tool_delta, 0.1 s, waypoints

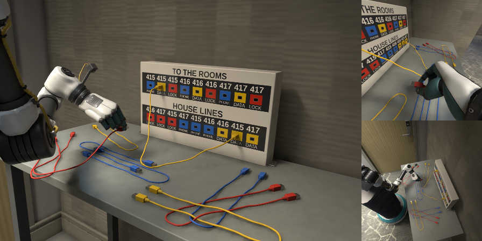R -184 268 901, 40 82 40, 79 -9 -61, 4, tips 15 33 125, 16 59 126, 7 45 62, -10 43 56, -22 42 51. Base. Camera 1219, 1 26 97, 100 -3 0

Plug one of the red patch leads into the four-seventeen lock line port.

R589488559507500506496t502513496i502487496m500500501r500500500l501499501 B499499500
